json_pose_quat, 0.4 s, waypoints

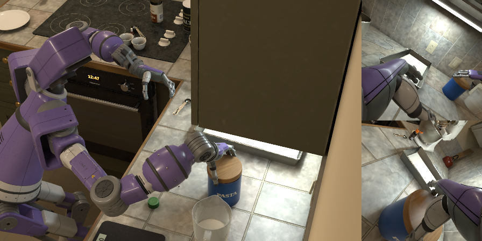R 511 -468 132, 23 -21 -95, 66 75 -1, 96, tips 19 -5 124, 25 135 106, 2 117 123, -16 114 118. L 466 -58 167, -19 -88 -43, -98 21 0, 80, tips 15 1 125, 21 -94 126, 4 -94 125, -13 -95 122. Camera -63 -1474 1370, 30 69 -66, 91 -41 -2
{"right": {"position": [0.511, -0.468, 0.132], "rotation": [0.145, 0.350, 0.924, -0.058], "gripper": 0.096, "thumb": [0.019, -0.005, 0.124], "index": [0.025, 0.135, 0.106], "middle": [0.002, 0.117, 0.123], "ring": [-0.016, 0.114, 0.118]}, "left": {"position": [0.466, -0.058, 0.167], "rotation": [0.418, 0.530, -0.658, 0.335], "gripper": 0.080, "thumb": [0.015, 0.001, 0.125], "index": [0.021, -0.094, 0.126], "middle": [0.004, -0.094, 0.125], "ring": [-0.013, -0.095, 0.122]}}

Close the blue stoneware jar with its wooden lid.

{"right": {"position": [0.513, -0.469, 0.123], "rotation": [0.106, 0.348, 0.930, -0.043], "thumb": [0.016, 0.023, 0.127], "middle": [0.004, 0.100, 0.127], "ring": [-0.012, 0.095, 0.122]}, "left": {"position": [0.466, -0.057, 0.167], "middle": [0.004, -0.095, 0.125]}}
